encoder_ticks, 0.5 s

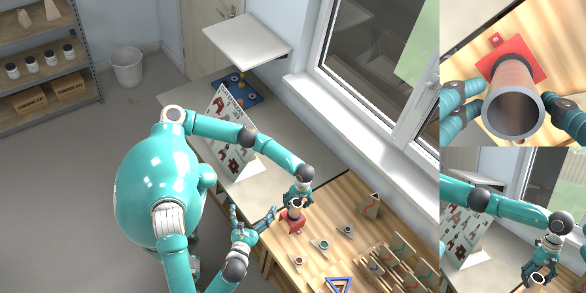R joints 14 51 44 133 126 -70 52, 306 -237 445, 37 93 -7, 89 -34 29, 126, tips 0 -75 146, 12 74 147, -12 74 147. L joints 91 9 -53 50 -113 99 45, 538 -67 165, 2 0 -100, 99 -17 2, 51, tips 0 35 146, 12 -33 147, -12 -33 147. Torso joints 479. Base. Camera 125 -933 1665, 6 63 -78, 100 -8 1
2204,2633,2544,3562,3482,1249,2643,126,0,-75,146,12,74,147,-12,74,147,3086,2145,1445,2621,765,3171,2565,51,0,35,146,12,-33,147,-12,-33,147,479,0,0,2048

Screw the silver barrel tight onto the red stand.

2202,2632,2542,3561,3481,1249,2642,126,0,-75,146,12,74,147,-12,74,147,3061,2121,1517,2615,687,3206,3277,51,0,35,146,12,-34,147,-12,-33,147,479,0,0,2048
